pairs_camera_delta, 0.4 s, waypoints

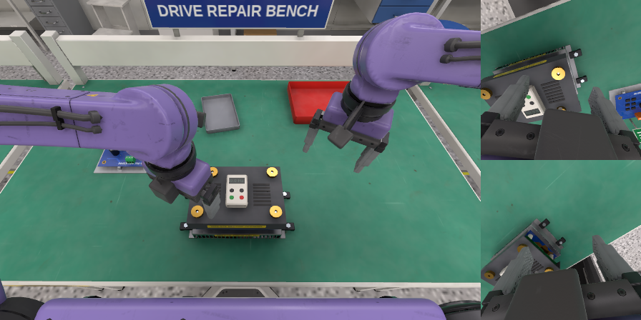R 188 -12 438, 0 57 82, 88 39 -26, 94. L -97 74 421, 0 57 82, -88 -39 26, 94. Base. Head 0 56. Camera 576, 0 -57 -82

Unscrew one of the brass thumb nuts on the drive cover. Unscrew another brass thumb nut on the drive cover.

R: position x=-94 y=-14 z=+7 rotation rx=-0.1 ry=-0.2 rz=-0.3 grip=-58 | L: position x=+0 y=+1 z=+1 rotation rx=+0.0 ry=-0.1 rz=-0.1 grip=-57 | base forward=+0 left=+0 turn_left=+0.0 | head pan=-0.1 tilt=+0.0
